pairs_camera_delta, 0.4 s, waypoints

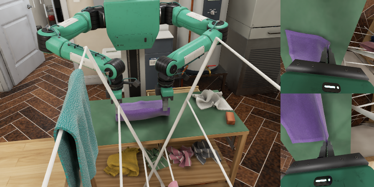R -102 76 1023, 2 85 52, 8 52 -85, 4. L 114 64 1033, 3 85 53, 9 52 -85, 4. Base. Camera 1531, -4 -85 -53

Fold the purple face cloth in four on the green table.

R: position x=-2 y=-16 z=+9 rotation rx=-0.7 ry=+0.1 rz=-0.1 grip=-4 | L: position x=-1 y=-16 z=+10 rotation rx=-0.8 ry=+0.1 rz=-0.1 grip=-4 | base forward=+0 left=+0 turn_left=+0.0
